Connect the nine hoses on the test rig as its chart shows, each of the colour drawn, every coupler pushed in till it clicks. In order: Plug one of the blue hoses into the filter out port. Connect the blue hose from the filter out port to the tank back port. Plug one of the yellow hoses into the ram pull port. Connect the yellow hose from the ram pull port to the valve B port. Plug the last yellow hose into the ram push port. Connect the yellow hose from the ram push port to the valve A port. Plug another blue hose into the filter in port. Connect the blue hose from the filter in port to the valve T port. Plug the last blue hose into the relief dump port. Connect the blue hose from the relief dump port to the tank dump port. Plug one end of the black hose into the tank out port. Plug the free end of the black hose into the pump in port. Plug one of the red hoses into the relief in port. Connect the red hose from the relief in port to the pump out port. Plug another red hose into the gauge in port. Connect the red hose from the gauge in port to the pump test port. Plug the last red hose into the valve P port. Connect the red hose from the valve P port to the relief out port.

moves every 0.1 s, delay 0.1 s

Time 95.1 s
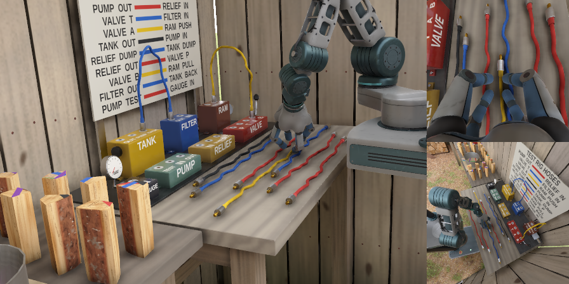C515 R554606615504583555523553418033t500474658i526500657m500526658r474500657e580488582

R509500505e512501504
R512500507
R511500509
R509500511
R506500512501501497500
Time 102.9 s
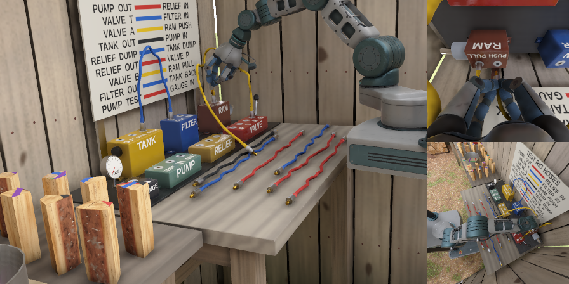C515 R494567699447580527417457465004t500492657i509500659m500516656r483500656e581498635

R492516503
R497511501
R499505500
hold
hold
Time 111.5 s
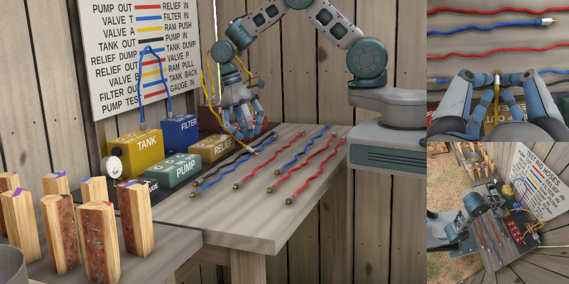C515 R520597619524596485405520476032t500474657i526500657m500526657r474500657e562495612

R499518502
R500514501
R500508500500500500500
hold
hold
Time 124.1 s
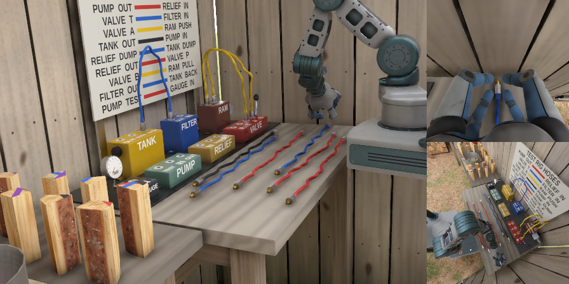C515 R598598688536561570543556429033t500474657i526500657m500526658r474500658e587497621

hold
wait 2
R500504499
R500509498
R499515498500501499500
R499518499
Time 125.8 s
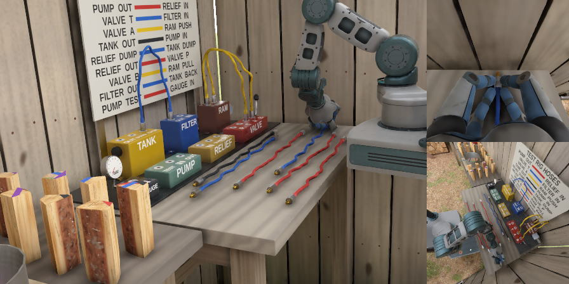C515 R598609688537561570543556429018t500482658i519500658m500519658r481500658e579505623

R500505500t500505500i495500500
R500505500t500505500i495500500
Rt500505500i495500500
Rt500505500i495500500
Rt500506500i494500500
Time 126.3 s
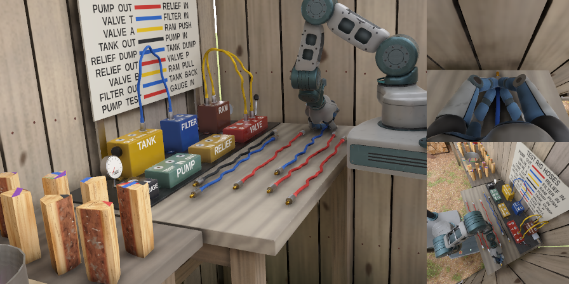C515 R598609688537561570543556429010t500489658i512500658m500518657r481500657e579506623

Rt500507499i493500499
Rt500508499i492500499
Rt500505498i490500498
Rt500509495i487500493m500493497r506500498
Rt500518489i474500484m500480490r519500491
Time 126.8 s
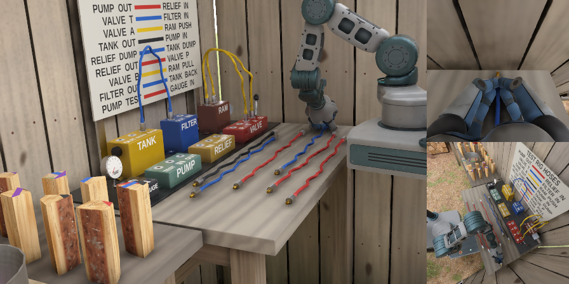C515 R598609688537561570543556429008t500491660i511500661m500518657r481500657e579506623

Rt500526483i464500473m500470482r529500482
R500504500t500527483i462500472m500468480r531500481
Rt500527483i463500472m500469480
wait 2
R500496500498500501500
R499488500496500502500
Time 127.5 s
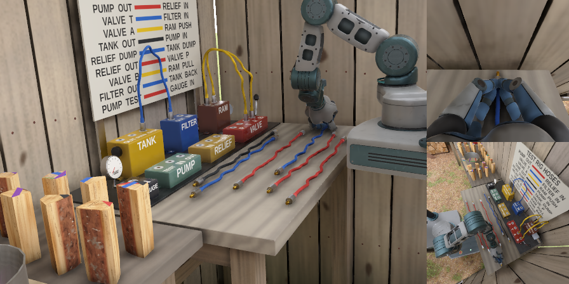C515 R598609688537561570543556429005t500492659i509500660m500516657r484500656e579506623

R496475500492500505500t500524485i466500476m500472483r527500484
R490466498487500507500t500520488i472500481m500478487r521500488
R480466496482501509500t500522486i469500478m500475485r524500485
R468471494478501512500t500524484i466500475m500472482r527500483
R458477492476502513500t500526483i463500472m500469480r530500480
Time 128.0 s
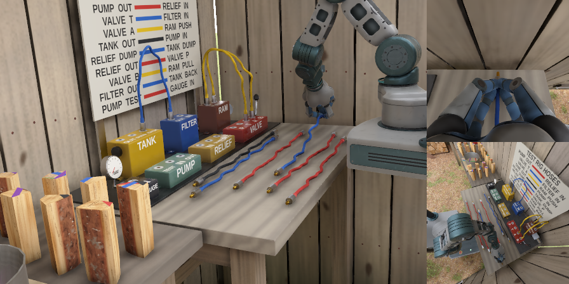C515 R594597686531576557537546419005t500493659i509500660m500517657r483500657e595489621

R455480491476504514500
R453483491477508514500
R455484491477511515500e502506516
R457485491479513515500
R460485492480515516500
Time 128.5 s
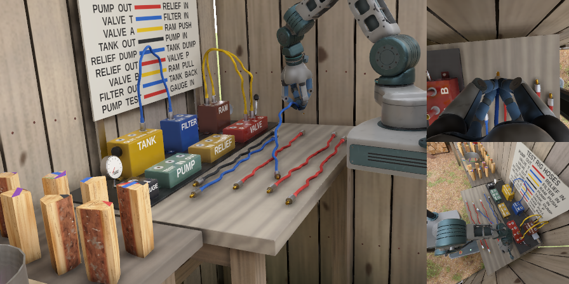C515 R570588680513597518520516403004t500493659i509500660m500516657r483500657e602486623

R459486491481516517500
R460487491482516517500
R462487491484516518500
R462487491484516519500
R461487490485517520500
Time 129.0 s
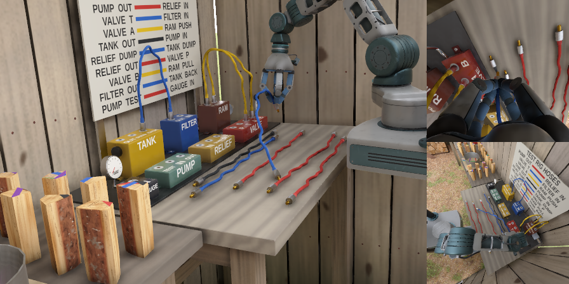C515 R546580674481597485490483402004t500493659i509500660m500516657r483500657e602490635

R459487489487518520500
R456486487490518517500
R453485486493519513500
R450484486496520509500
R449484485498521505500
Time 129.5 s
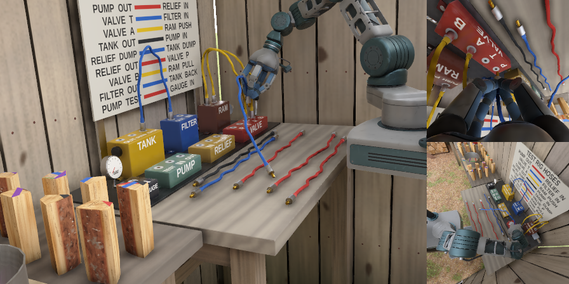C515 R526573668451585480470462412004t500493659i509500660m500516657r484500657e600490636

R448483485499521502500
R447483485500520501500
R447482486500519500500
R448483486500517500500
R449488487501513500500
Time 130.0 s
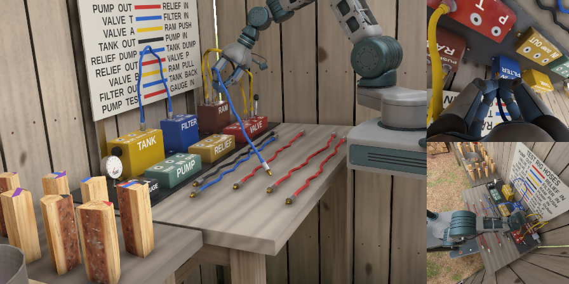C515 R498564661443582498443459429004t500493659i509500660m500516657r483500657e588486623

R451496490501509500500
R458508495
R465518499500502501500
R476523501
R485522502
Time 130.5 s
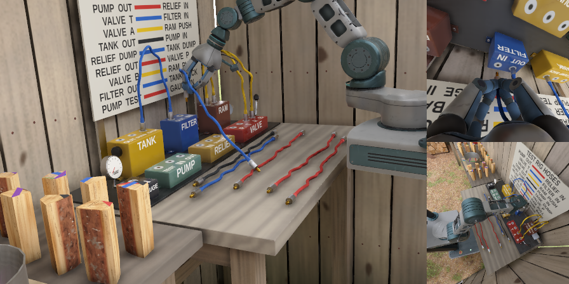C515 R474564657444582507433459438004t500493659i509500660m500516657r483500657e571490619

R493516501
R498510501
hold
R500501500
hold
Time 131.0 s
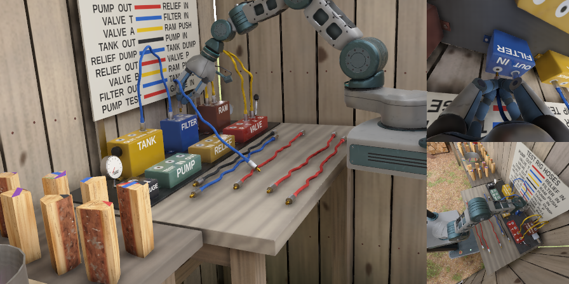C515 R470572657443582507433459438004t500493659i509500660m500516657r483500657e566494621

hold
hold
R500502500497500499500
R500505501495500498500
R498507501
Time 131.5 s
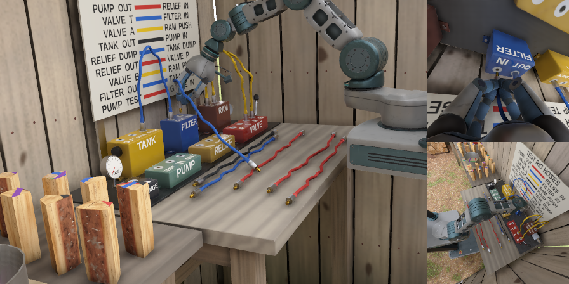C515 R470573657444583505433458439004t500493659i509500660m500516657r483500657e565494621

R496506500
R495505500
R496505501
R498505501
R500504500
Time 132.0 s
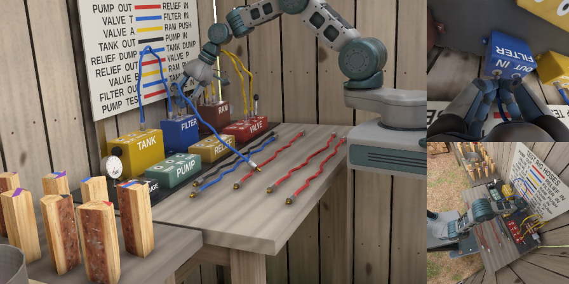C515 R468576658445583504432458440004t500493659i509500660m500516657r483500657e563497623

hold
hold
hold
R500506500t500534474i453500457m500459467r541500468
R501510500t500537470i450500450m500455461r544500462
R501512500i449500449m500455460r545500461
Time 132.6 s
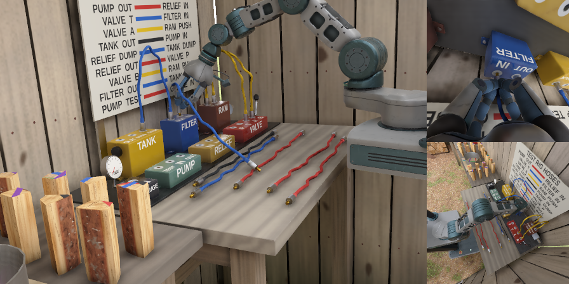C515 R468577658445583504433458439003t500493659i509500660m500516657r484500656e563497623

R501512500m500455460
R501515499
R501518499
R501519500m500458462r542500463
R501522500
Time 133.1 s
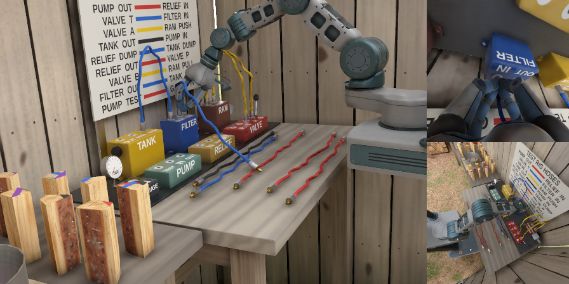C515 R469579658443582504433457439000t500494658i509500660m500513655r486500655e563498623

R500520500
hold
hold
R500511500t500535472i450500451m500459464r541500465
R500503500t500522482i464500468m500470477r530500477
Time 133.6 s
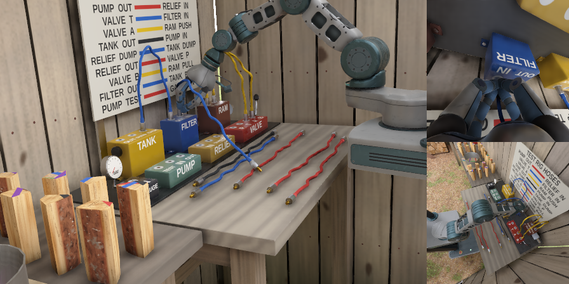C515 R469580658441581505434456439000t500494658i509500660m500513655r486500655e563498624

R500502500t500497495i494500490m500494495r506500495
R500502500t500483500i515500498m500511502r489500502
Rt500481501i516500500m500514503r487500503
Ri514500501m500515503r486500503
Rm500512503r491500502
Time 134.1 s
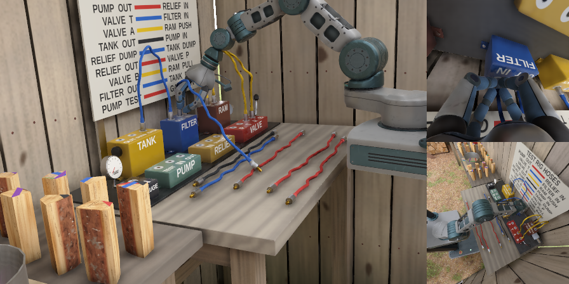C515 R469580657444583504433457440019t500481657i518500657m500519656r480500656e563498623

Rt500498500m500508501r498500500
Rm500505501r501500500
Rm500503500r502500500
Rm500501500
R502497499m500499500
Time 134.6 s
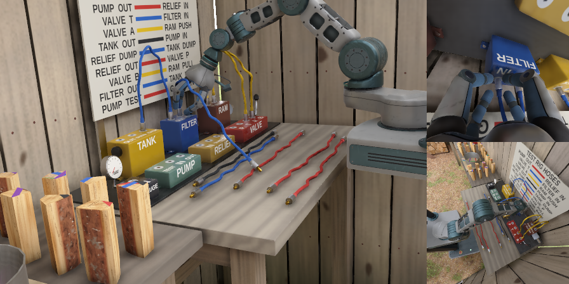C515 R469580658445583504432458440037t500474658i526500657m500531658r473500658e563498623

R506492499500501500500m500498500
R513484499500502500500m500498500
R523473498500505500500m500498500
R530464495500507500500
R534460492500510500500e537473482
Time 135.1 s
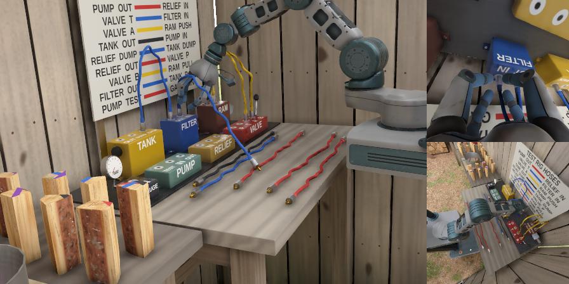C515 R474574657445583506430458442033t500474658i526500657m500527658r474500658e568493621

R533464485499511499500
R530471475499512499500
R526479463499512497500m500500499
R522484454498512494500m500499500
R521486450496512490500
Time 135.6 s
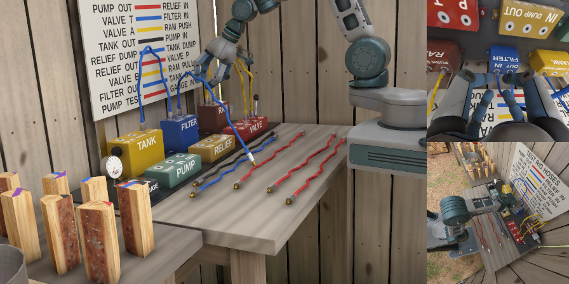C515 R491557647448584516420458457033t500474658i526500657m500527658r474500658e587480608

R520488449494512487500
R519491450492512485500
R518499451491512484500
R517509454490512483500
R516521457489512484500
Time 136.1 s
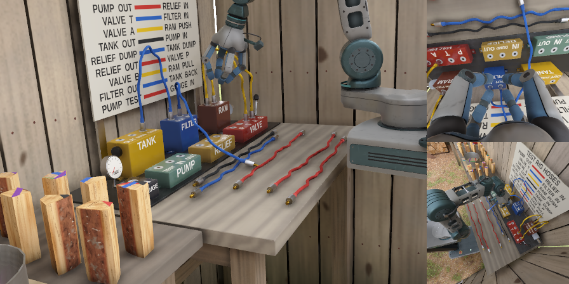C515 R502552621471594515406474480032t500474658i526500657m500526658r474500658e590476596

R515531459489511484500
R515536461488509485500
R515538461488506485500
R515538462487503486500
R515538462487501487500
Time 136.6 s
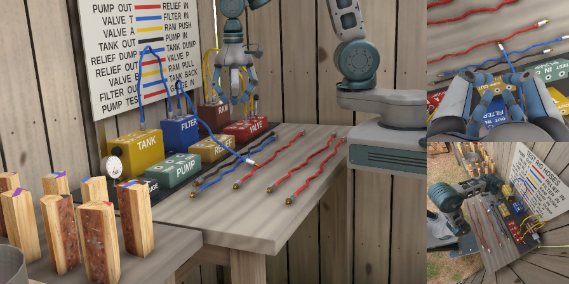C515 R512569597501600497400501501032t500474658i526500657m500526658r474500658e577478593

R515538464487501487500
R513537468488500488500
R509535476490500490500
R506531485492500493500
R503525493495500496500
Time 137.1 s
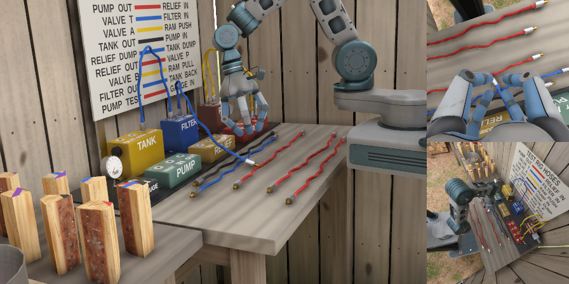C515 R519586582521596480402521500032t500474658i526500657m500526658r474500658e564483593

R501520498497500498500
R500514500498500499500
R500508500
hold
R500501500
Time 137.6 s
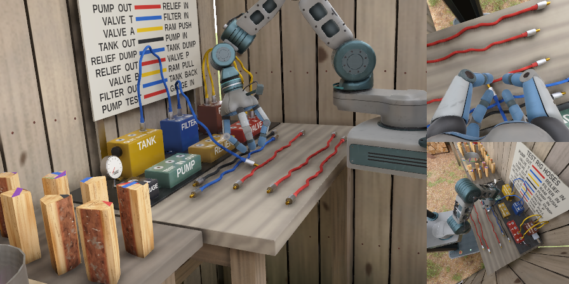C515 R520596580525593474403526499032t500474658i526500657m500526658r474500658e557488595

hold
hold
hold
R500500501499497499500
R499500503499494499500
R496501505498490498500
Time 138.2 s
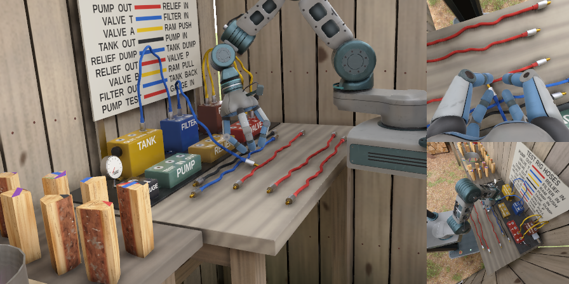C515 R520596580526593474403526497032t500474658i526500657m500526658r474500658e556488595

R495501507498486497500
R495502508497483496500
R495502508497482496500
R495502507498482496500
R494502507499482496500
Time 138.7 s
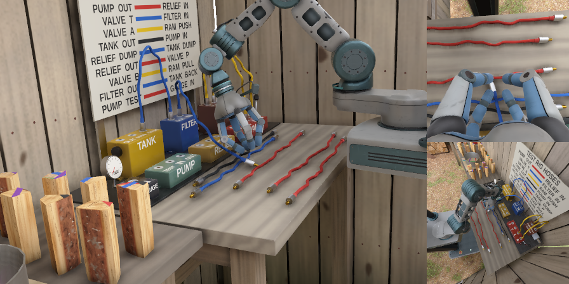C515 R518597584539590479410531468032t500474658i526500657m500526658r474500658e547495596

R495502507499482496500
R495502507499484496500
R497501505499488497500
R498501503500492498500
hold
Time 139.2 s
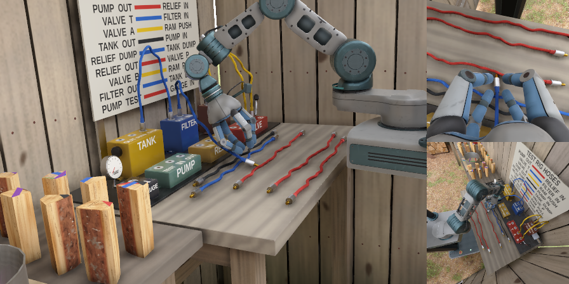C515 R516597587549586489425535444032t500474658i526500657m500526658r474500658e542500594

R500500500500499500500
R500500500
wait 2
R500504500500500501500
R500509500
R501514501501499501500
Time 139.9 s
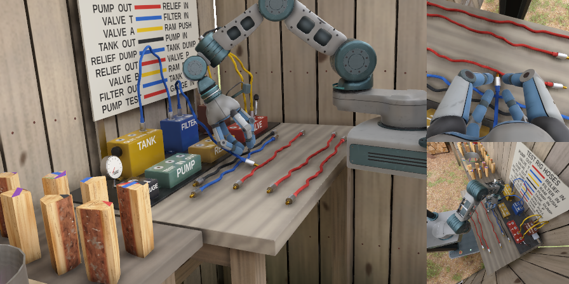C515 R515598588549587490426535443032t500474658i526500657m500526658r474500658e542500593

R500517500501499502500
R500515500
R500511500500500502500
R500506500
hold
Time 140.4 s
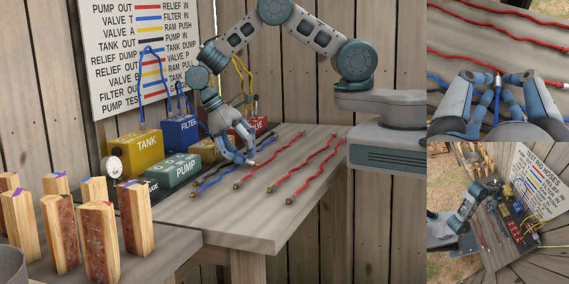C515 R515605588547588491426534443032t500474658i526500657m500526658r474500658e541503593

hold
Rt500505500i496500500m500494500r506500500
hold
Rt500505500i496500500
Rt500505500i495500500m500494500r506500500
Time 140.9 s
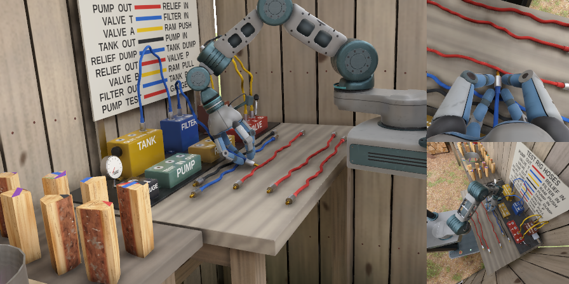C515 R515606588546588491425534443024t500478658i523500657m500521658r478500658e541503593

Rt500505500m500494500r506500500
Rt500505500i495500500m500494500r500500499
Rt500506500i495500500m500499499r499500499
Rt500505500i495500500m500500499
Ri495500500
